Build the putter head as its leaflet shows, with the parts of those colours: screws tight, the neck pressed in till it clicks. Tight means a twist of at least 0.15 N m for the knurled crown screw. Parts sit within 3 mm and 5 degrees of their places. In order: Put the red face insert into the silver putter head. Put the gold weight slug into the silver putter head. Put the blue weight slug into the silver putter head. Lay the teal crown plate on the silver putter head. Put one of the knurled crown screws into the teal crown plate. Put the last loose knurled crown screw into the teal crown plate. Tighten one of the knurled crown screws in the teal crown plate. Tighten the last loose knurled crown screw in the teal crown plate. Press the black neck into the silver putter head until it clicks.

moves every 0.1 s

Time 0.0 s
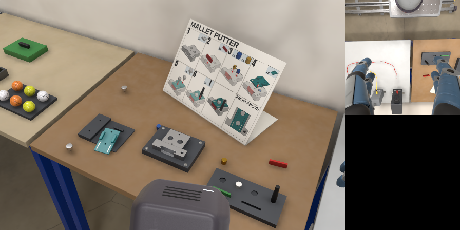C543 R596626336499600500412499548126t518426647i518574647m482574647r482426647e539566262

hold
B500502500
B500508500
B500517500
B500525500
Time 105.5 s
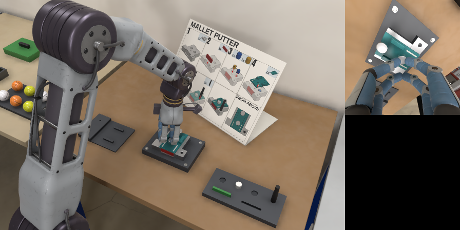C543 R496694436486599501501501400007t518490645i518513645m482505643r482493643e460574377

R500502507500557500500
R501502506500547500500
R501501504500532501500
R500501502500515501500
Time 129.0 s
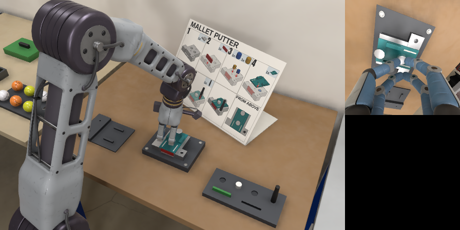C543 R496695437486599503483500401007t517489644i518512645m482505645r482496645e460573377

hold
R499503501501502500500
hold
hold
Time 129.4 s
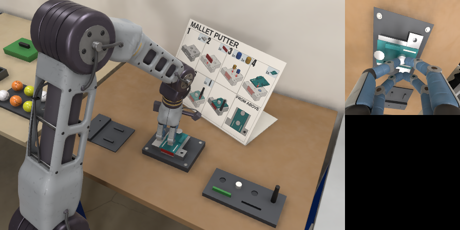C543 R496695437487599504477501403007t517489645i518512645m482505645r482496645e460573376

R499501501500500501500i500473485
R499500501t501511495i500481491m500481489r500518489
R499499501t501499500i500496498m500500498r500499498
Rt501491502i500508501m500514501r500485501
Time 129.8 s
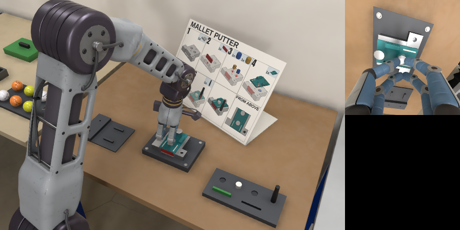C543 R495695437487599504477500403007t518488645i518511645m482507645r482494645e460573376

Rt501489502i500510501m500515501r500484501
R500500500i500512502m500513502r500487502
Rt500497501i500506501
Ri500502500
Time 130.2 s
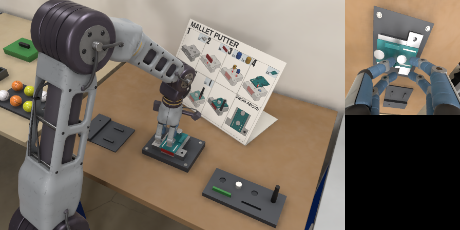C543 R495695437486599504477501403027t518479647i518522646m482520647r482480646e460573376

Ri500499500
Rr500499500
R500500500500498500500
R500498498500487501500
R500497497500474501500
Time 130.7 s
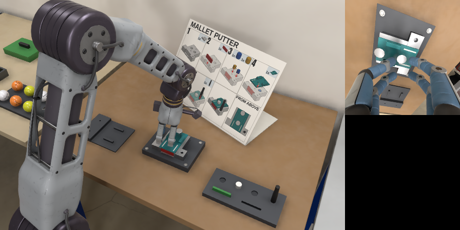C543 R495694437486599503484501401026t518479647i518521646m482521647r482479646e460573376

R501498495500460501500
R501499494500450502500
R503500494499445502500r500501500
R504500494499445501500
